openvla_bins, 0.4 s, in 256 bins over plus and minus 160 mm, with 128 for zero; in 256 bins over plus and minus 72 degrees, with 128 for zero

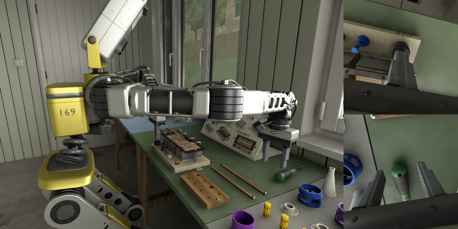R 351 159 682, 1 97 23, -55 -19 81, 53. L -71 111 977, 1 97 23, -42 -21 88, 0. Base. Camera 398, -1 -97 -23

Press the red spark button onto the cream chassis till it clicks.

128 128 128 128 128 128 122 129 107 124 128 128 128 83 128 128 128
